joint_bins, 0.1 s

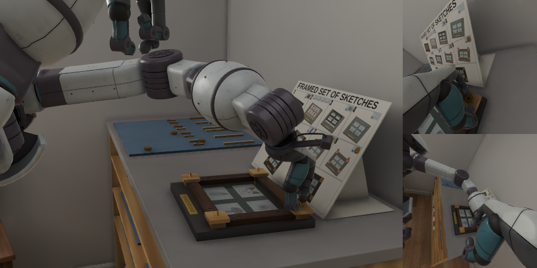R joints 140 98 -44 120 132 -103 -4, 342 -444 384, 0 0 -100, 71 71 0, 16, tips 24 32 133, 26 84 135, 8 55 93. L joints 135 -21 -98 66 70 -105 121, 712 -363 46, 2 2 -100, -78 -63 -3, 17, tips 24 -32 134, 26 -84 135, 9 -54 93. Torso joints 281. Base. Camera 167 -1109 427, 38 89 -24, 92 -39 0

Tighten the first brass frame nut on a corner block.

128 128 128 128 128 128 128 35 128 128 128 128 128 128 128 128 128 128 128 128 128 128 128 128 22 128 125 128 128 131 128 128 128 128 128 128 128 128
